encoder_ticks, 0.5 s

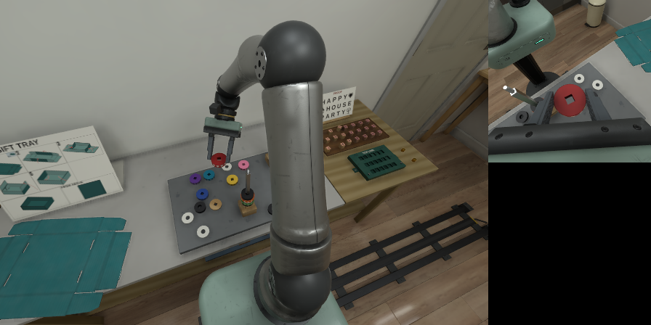R joints 11 31 11 101 17 87 26, 432 62 298, -58 37 -72, 53 85 1, 50. Torso joints 583. Base. Head -19 52. Camera 3 125 818, 58 -20 -79, -33 -94 0
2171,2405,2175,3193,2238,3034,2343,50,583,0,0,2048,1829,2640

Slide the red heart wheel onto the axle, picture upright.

2234,2302,2157,3290,2149,3083,2215,40,583,0,0,2048,1827,2640
